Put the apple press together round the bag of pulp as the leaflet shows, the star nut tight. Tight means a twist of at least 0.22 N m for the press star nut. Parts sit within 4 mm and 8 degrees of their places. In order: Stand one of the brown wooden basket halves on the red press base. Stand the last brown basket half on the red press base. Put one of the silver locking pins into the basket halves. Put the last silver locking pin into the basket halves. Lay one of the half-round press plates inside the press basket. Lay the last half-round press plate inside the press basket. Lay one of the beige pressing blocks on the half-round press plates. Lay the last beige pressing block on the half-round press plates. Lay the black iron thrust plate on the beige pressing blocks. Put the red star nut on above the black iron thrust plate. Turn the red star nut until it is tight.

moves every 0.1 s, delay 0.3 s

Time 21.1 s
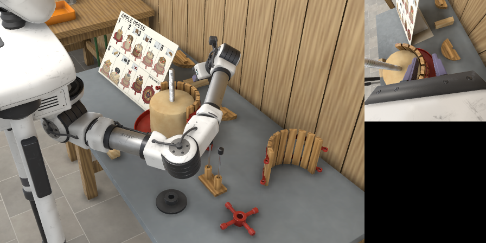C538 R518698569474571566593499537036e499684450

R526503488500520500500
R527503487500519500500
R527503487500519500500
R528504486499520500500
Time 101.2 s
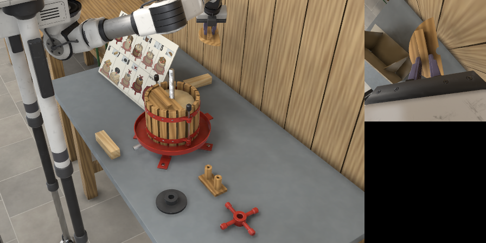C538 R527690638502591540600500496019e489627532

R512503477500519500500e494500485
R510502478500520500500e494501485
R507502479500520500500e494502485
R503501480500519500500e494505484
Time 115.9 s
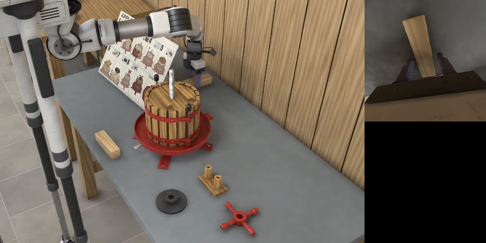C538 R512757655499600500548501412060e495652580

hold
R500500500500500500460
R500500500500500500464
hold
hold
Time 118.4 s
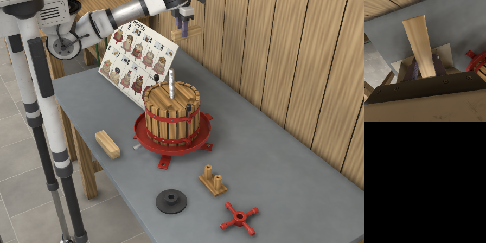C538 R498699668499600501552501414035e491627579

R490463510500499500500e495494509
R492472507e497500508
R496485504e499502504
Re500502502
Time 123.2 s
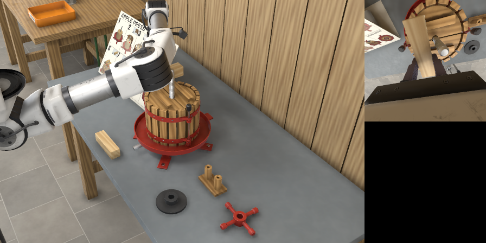C538 R481695564501600501553501415035e481634472

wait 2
R501502500
R501505500
R502509499
R502511499500500501500
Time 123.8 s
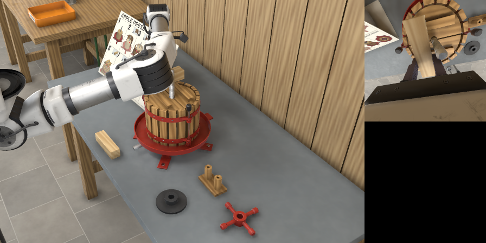C538 R481696563501600501553501415035e482634472

R502512500
R501511500
R500509500
R500506500
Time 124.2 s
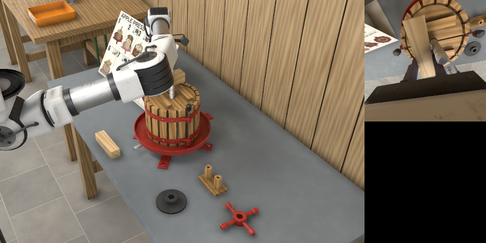C538 R482699563500600501553501415035e482637472

hold
hold
R500501500501500500515
R500501500501500500509
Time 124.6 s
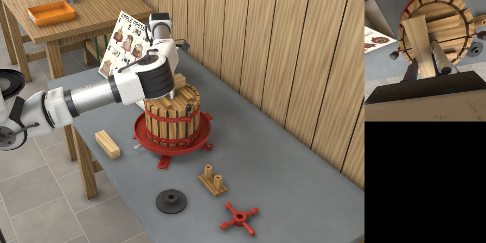C538 R482703563500600501553501415035e482638472

hold
hold
hold
hold
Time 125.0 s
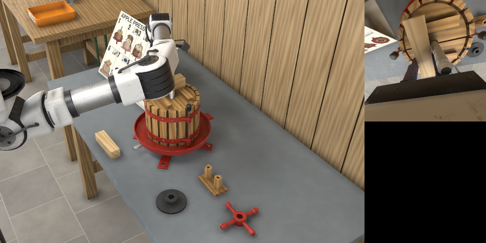C538 R482703563500600502553502415039e483638472

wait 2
R500495500
R500490500
R499481502
R498475504
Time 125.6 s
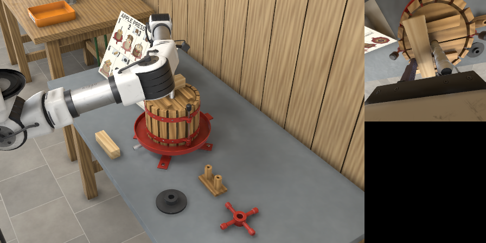C538 R482703563500600502553502415044e482638472

R496472505500498499500
R493474505501496498516
R490480504502492497500
R488488501503489496500
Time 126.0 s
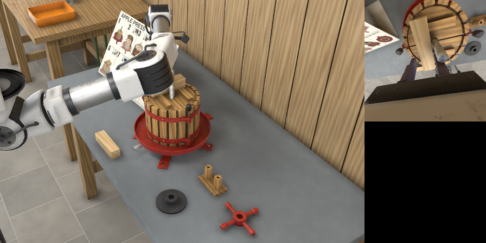C538 R481693564500600502554502416044e481633473

R487496497505486494500
R485501494506484493500
R481505492507482494500
R479507491507482495500
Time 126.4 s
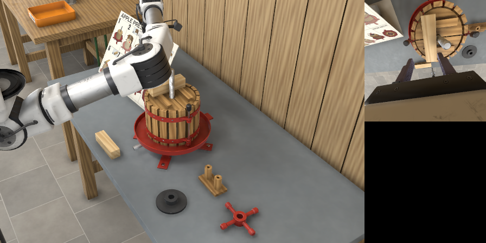C538 R476688565506600507566501425060e481629470

R477510490507482495500
R475511489508482495500
R473512488508482496500
R473512488508482496500
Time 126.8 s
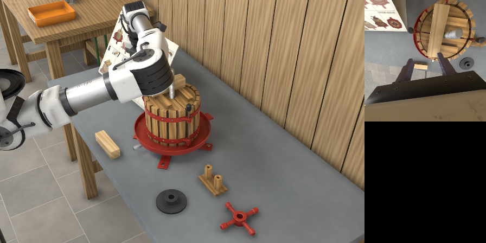C538 R468690561511598519583501445060e482630462

R474513489508482497500
R475515489508482498500
R478519490509482498500
R481523492509482499500
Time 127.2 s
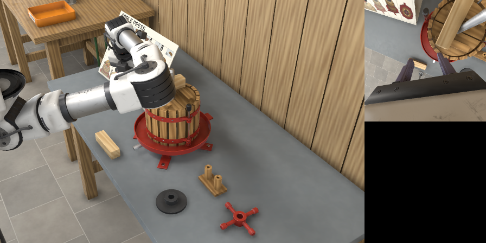C538 R457696556510594533595501468060e484633452

R484527494509483499500
R486530495509483500500
R487532495509482500500
R488533495509482501500
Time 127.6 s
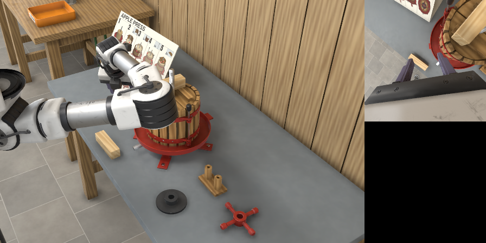C538 R449705552502589546600501494060e485642444

R487533494509482501500
R487533494509482502500
R487532494509482502500
R487532494509483503500
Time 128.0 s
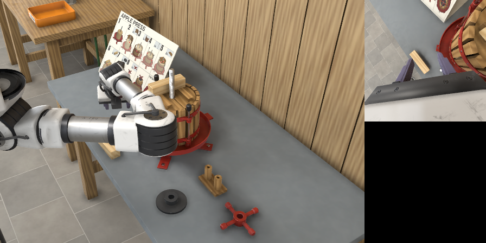C538 R444719550488582556598501520060e485656435

R487531493508483504500
R488529494507484504500
R490524495506487503500
R492519496505490502500
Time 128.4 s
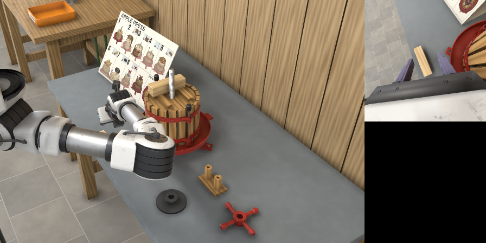C538 R438732547470574560590501544060e484665430

R496510497503494501500
hold
hold
hold
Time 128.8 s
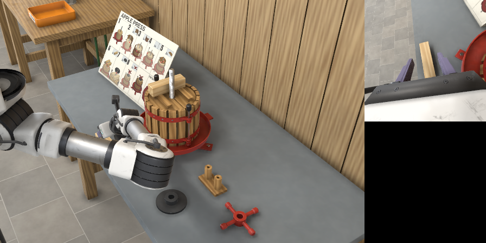C538 R435740546459568560582500557060e483671428

hold
R500505500
R500511499
R500518499
R500523499
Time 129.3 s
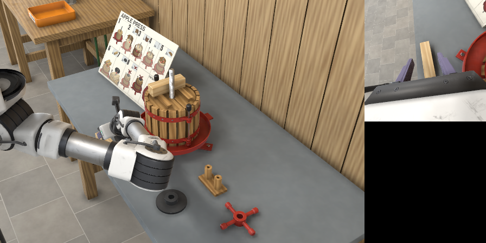C538 R435741546459568560582500557060e483671429

R500526499
R500525499
R501520500
R501515500
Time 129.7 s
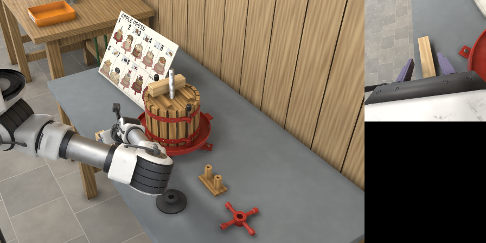C538 R435750545459568560582500557060e482677429

R500508500
R500503500
R500500500
hold
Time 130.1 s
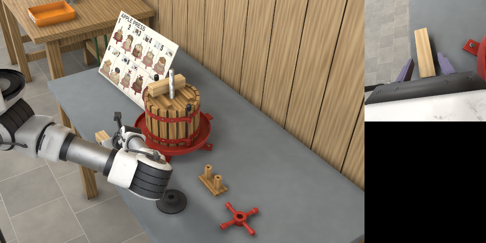C538 R436756545459568560582500557060e481681430

R500500500500500500460
R500500500500500500460
R500500500500500500460
hold
R500500500500500500460
R500500500500500500462
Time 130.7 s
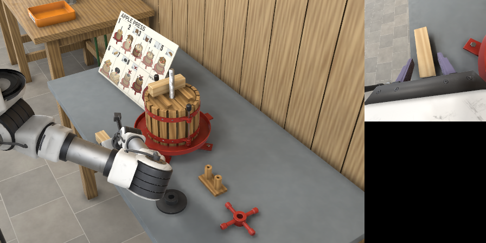C538 R436756545459568560582500557059e481681430

hold
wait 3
R500496500
R501492500
R503483500500502500500
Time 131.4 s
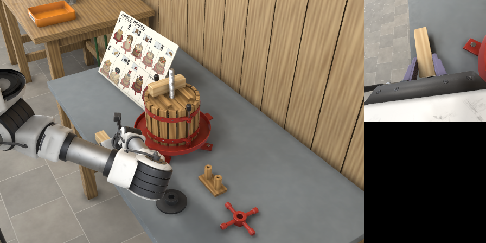C538 R436756545459568560582500557035e481681430

R505475501500504500500
R509465502500508500500
R513457503500511501500
R517450503500515501500
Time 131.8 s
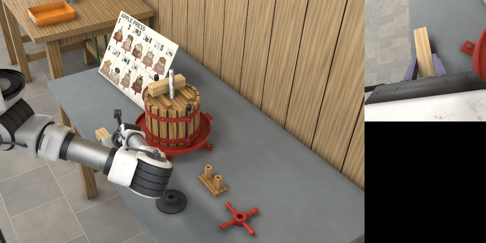C538 R437750545461569561584500555035e482676429

R520447503501518500500
R521446503501519500500
R522446503501520501500
R523446503500520501500
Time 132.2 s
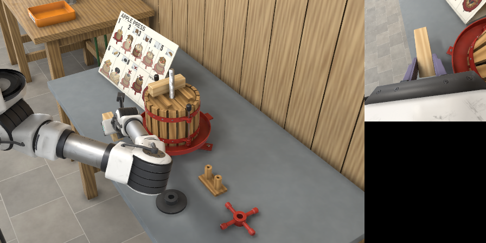C538 R443730546474569568593500536035e481668422

R523446502500520500500
R522446502501519500500
R522446502501519500500
R523447502500520500500
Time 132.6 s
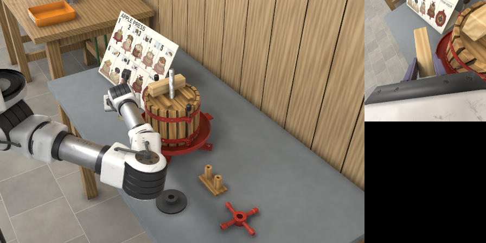C538 R452708547493568573600501509035e480664418

R523448502500520500500e504468509
R527453501501519500500e501467508
R531460499501519500500e499470507
R536468498500520500500e500477506
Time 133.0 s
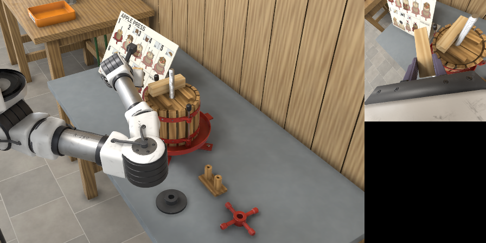C538 R462686548514568572598501480035e481654420

R539475497500520500500e500482506
R543482496500520500500e499483507
R542489495500519500500
R536501495500519499500
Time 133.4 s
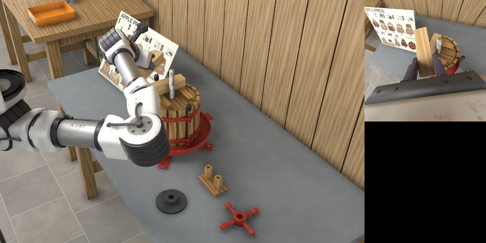C538 R476671548533568565589501454035e481643423

R529514496500520499500
R520530498500519500500
R511541499500518500500
R503544502500514500500
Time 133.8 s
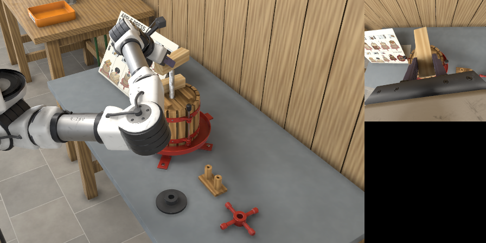C538 R491671546550568554572501431035e482640426

R498541505500510500500
R496532507499506500500
R495523507499503500500
R496511505500501500500
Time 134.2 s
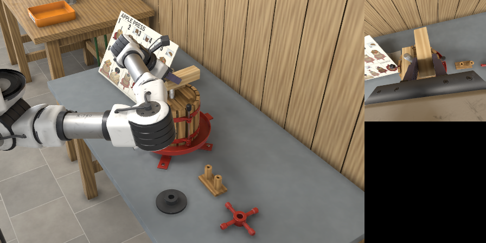C538 R494688547560568542556502417035e485646435

hold
hold
hold
hold
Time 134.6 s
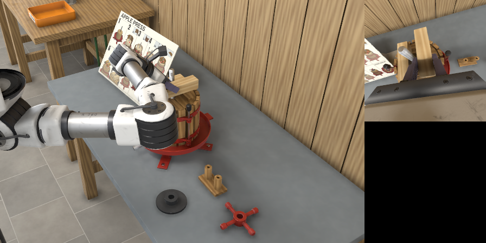C538 R493694549561568540554501416035e486649440

R499502501500500499500
R498505502
R496509503
R495511503500500499500
R496512503
R497511502
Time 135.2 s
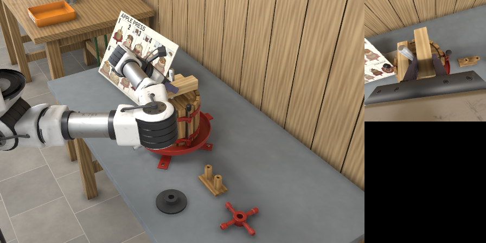C538 R492695549562568540554501416035e486650441

R499509501e500501503
R499506500
R500503500
hold
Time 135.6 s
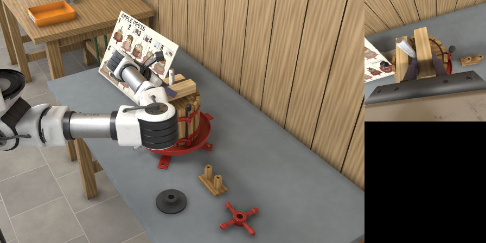C538 R491700550562567540554500416035e486652443

hold
R500501500500500500515
R500501500500500500508
hold
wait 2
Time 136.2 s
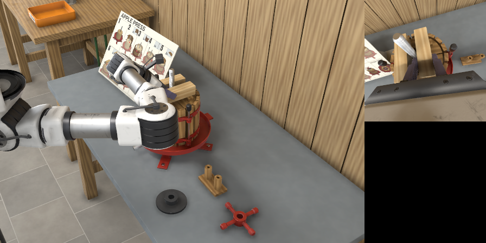C538 R491701550562567540554500416035e486652443

hold
hold
hold
R500495500
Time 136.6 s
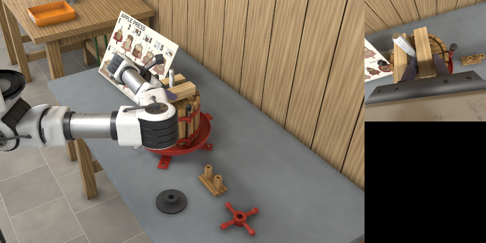C538 R491702550562567540554500416043e486652443

R501490499
R502482498
R503476496
R505473490500499500500
R507475483500498500520
R509485474500497500500
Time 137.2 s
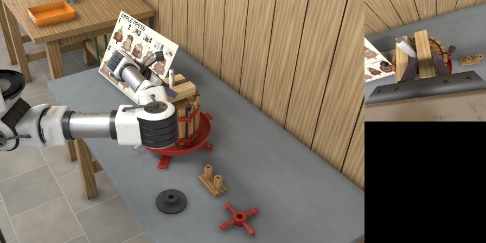C538 R491696550562567540554500416043e486649441

R509497466500495500500
R507512460500493500500e484508443
R505523458501491500500e478513440
R501532459500491500500
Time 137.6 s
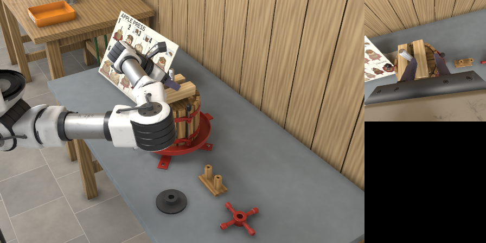C538 R494688541561567542557500418059e483646427

R499537461500490500500
R498540463500490500500
R497542463500490501500
R496542464500490501500
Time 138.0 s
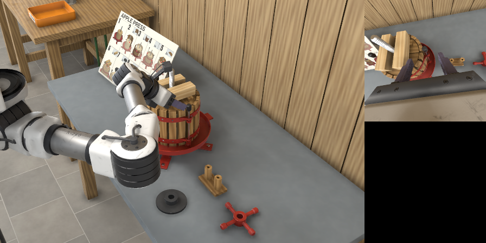C538 R496699524555567549566500425063e473653403

R496542464500490500500
R496542465500490500500e468499471
R497542464499490500500e471494475
R497541465499490500500e472501479
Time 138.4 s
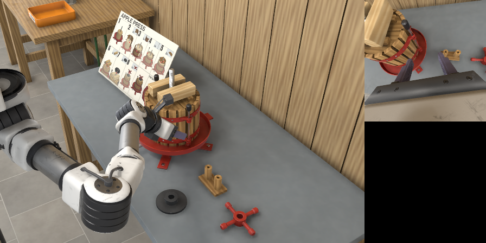C538 R495716509547567557577500436063e458661385

R497538468500491501500e474507482
R498531473500492501500e481502487
R498524479500494500500e491497495
R499513488e496495497
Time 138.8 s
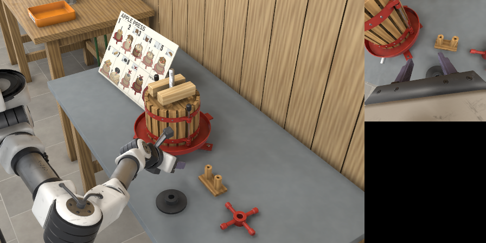C538 R494734494539568562585500447063e446662376

R500505496e501497501
Re502498501
hold
hold
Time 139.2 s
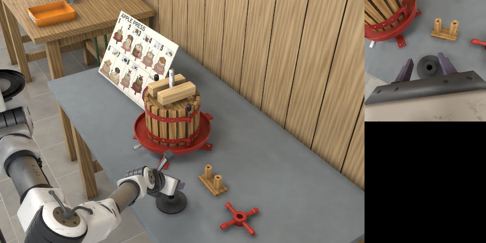C538 R493742487535567565588500453063e443661374

hold
hold
R500505500e498507499
R499510500499500501500e496516499
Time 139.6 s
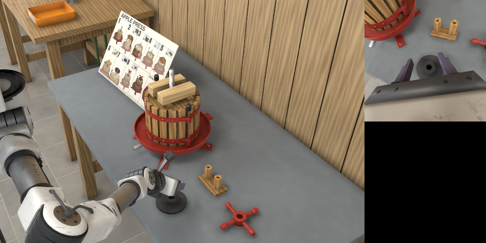C538 R493742487534568565588500453063e444661374

R499518499e494522498
R499523499499500500500e495526501
R500526499e493529501
R500524500e491530501
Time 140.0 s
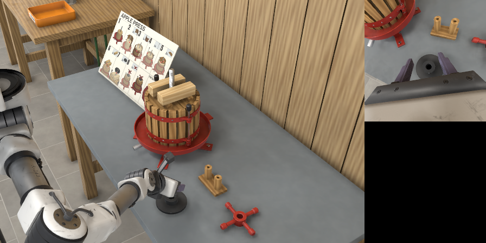C538 R493745487534568564588500453063e442666374

R500520499
R499515500
R500508500
hold
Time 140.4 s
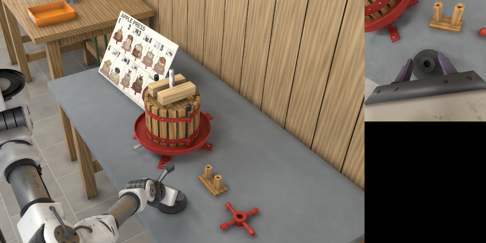C538 R493755486534569564588500453063e439677374

R500500500
hold
R500500500500500500460
R500500500500500500460
R500500500500500500460
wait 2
R500500500500500500460
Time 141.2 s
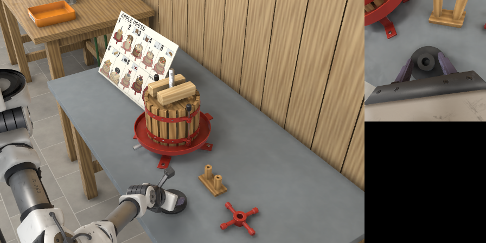C538 R493758486534569564588500453063e439679375

R499500500500500500460
hold
hold
hold
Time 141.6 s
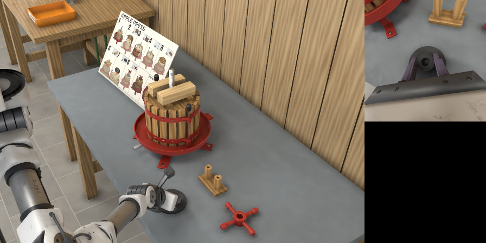C538 R493758486535569564588499453041e439679375

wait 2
R500496500
R500492501
R501482503500500500500
R500473506
R500462510e507480500
R499455516e511477502
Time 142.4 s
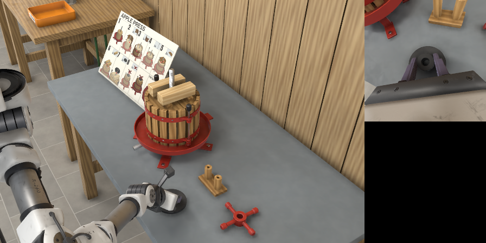C538 R493756486534569564588500453041e440677374

R500450521e515478506
R500448525e517479507
R500447527e520476510
R500447526e521473513
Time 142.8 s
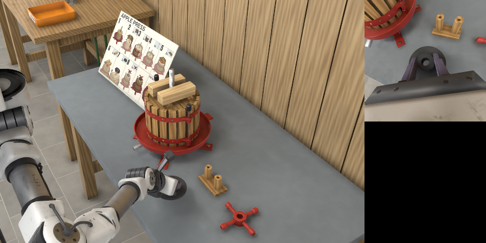C538 R493740491534570563588500453041e444668375

R500447526e521473514
R500447527e521471517
R500448529e522471520
R500450531e522472522
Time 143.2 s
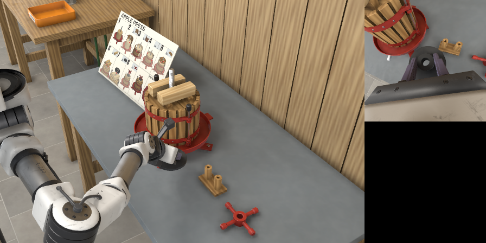C538 R493719503534570563588500453041e453657381

R501452533e523474528
R501454536e523473531
R502456539e523474535
R502459541e522475538
